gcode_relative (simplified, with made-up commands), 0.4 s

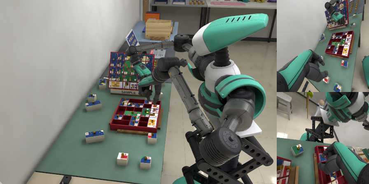R 362 -359 118, -1 0 -100, -67 74 1, 9, tips 15 30 124, 15 64 126, 7 44 74, -10 40 66, -21 39 59. L 393 111 280, -1 1 -100, -57 82 1, 10, tips 15 -29 124, 15 -65 126, 6 -44 74, -10 -40 66, -22 -39 60. Base. Camera 533 1078 826, -8 -88 -46, -100 9 0

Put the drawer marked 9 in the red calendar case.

T1 G91 G1 X0.0 Y0.0 Z0.0 A0.0 B0.0 C0.0 S9.5
T2 G91 G1 X59.9 Y25.5 Z-82.5 A-0.2 B-0.3 C28.3 S9.3
